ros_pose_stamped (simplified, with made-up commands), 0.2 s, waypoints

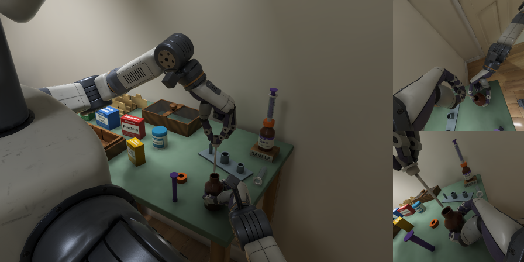R 484 36 49, -4 89 -46, 100 5 1, 44, tips 16 16 125, 24 74 125, 6 75 125, -10 40 60, -21 39 54. L 482 40 225, 0 0 -100, -55 83 0, 6, tips 15 -35 124, 24 -55 126, 6 -58 125, -10 -42 56, -22 -42 51. Base. Camera -4 -377 608, 61 61 -50, 71 -70 1
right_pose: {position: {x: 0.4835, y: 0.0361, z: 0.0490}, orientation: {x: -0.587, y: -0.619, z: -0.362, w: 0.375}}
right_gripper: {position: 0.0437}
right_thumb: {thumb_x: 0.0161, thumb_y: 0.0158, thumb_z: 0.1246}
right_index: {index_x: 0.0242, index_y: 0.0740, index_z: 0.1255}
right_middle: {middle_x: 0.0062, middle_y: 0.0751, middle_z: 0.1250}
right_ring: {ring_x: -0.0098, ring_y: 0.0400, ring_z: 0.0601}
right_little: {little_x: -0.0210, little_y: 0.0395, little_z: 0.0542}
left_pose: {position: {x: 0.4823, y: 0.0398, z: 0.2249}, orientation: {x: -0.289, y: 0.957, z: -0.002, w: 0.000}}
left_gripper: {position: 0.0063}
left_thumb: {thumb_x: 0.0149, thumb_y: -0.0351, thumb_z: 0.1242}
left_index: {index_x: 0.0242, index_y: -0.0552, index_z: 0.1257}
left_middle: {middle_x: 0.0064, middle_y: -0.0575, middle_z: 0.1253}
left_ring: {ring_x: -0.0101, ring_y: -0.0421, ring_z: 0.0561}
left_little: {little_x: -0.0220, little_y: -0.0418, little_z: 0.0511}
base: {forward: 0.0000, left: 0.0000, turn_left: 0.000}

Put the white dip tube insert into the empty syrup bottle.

right_pose: {position: {x: 0.4837, y: 0.0358, z: 0.0473}, orientation: {x: -0.591, y: -0.618, z: -0.357, w: 0.376}}
right_gripper: {position: 0.0288}
right_thumb: {thumb_x: 0.0191, thumb_y: 0.0584, thumb_z: 0.1096}
right_index: {index_x: 0.0214, index_y: 0.0509, index_z: 0.1193}
right_middle: {middle_x: 0.0053, middle_y: 0.0530, middle_z: 0.1170}
right_ring: {ring_x: -0.0098, ring_y: 0.0405, ring_z: 0.0586}
right_little: {little_x: -0.0207, little_y: 0.0394, little_z: 0.0533}
left_pose: {position: {x: 0.4830, y: 0.0400, z: 0.2247}, orientation: {x: -0.290, y: 0.957, z: -0.002, w: 0.000}}
left_gripper: {position: 0.0000}
left_thumb: {thumb_x: 0.0169, thumb_y: -0.0513, thumb_z: 0.1181}
left_index: {index_x: 0.0219, index_y: -0.0464, index_z: 0.1218}
left_middle: {middle_x: 0.0060, middle_y: -0.0486, middle_z: 0.1215}
left_ring: {ring_x: -0.0102, ring_y: -0.0423, ring_z: 0.0559}
left_little: {little_x: -0.0208, little_y: -0.0400, little_z: 0.0525}
base: {forward: -0.0001, left: 0.0000, turn_left: 0.000}
